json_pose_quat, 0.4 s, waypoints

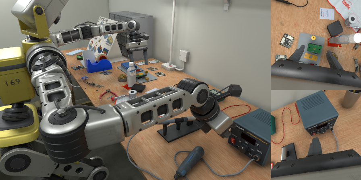R 454 -559 80, 64 -11 -76, -17 -98 0, 0. L 529 69 88, -1 -34 -94, -100 0 1, 75. Base. Camera 7 -834 460, 42 78 -46, 87 -48 -2
{"right": {"position": [0.454, -0.559, 0.080], "rotation": [0.031, 0.936, -0.081, 0.342], "gripper": 0.000}, "left": {"position": [0.529, 0.069, 0.088], "rotation": [0.125, 0.696, -0.697, 0.120], "gripper": 0.075}, "base": [0.000, 0.000, 0.000]}

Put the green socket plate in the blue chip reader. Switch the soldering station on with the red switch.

{"right": {"position": [0.470, -0.561, 0.048]}, "left": {"position": [0.527, 0.073, 0.049]}}
